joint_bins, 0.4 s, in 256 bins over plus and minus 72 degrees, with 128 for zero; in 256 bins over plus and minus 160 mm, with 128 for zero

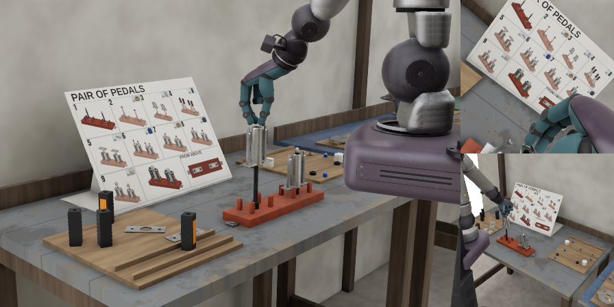R joints -17 0 -32 141 -36 1 36, 389 -76 1024, 1 -1 -100, 96 -27 2, 7, tips 15 36 125, 24 58 125, 6 57 125, -10 40 66, -21 39 59. Torso joints 736. Base. Camera -82 1117 1261, 40 -89 -24, -91 -41 1

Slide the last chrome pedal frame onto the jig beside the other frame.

106 128 106 129 95 128 161 19 128 128 128 128 128 128 128 128 128 128 128 128 128 128 128 128 128 128 128
